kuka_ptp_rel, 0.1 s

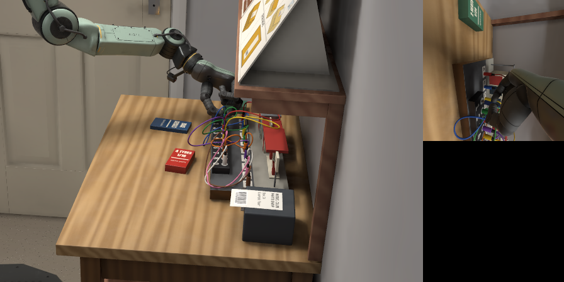R joints -22 17 64 -59 -57 17, 682 49 77, 15 -75 -64, 98 20 0, 0, tips 23 41 129, 25 65 131, 8 53 81, -13 50 71. Torso joints 794. Camera 402 -1720 866, 12 89 -44, 99 -11 5

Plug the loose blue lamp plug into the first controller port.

PTP_REL {A1 -0.19, A2 0.00, A3 -0.14, A4 -0.11, A5 -0.09, A6 0.25}
SET_middle({middle_x 0.0, middle_y 0.2, middle_z -1.2})
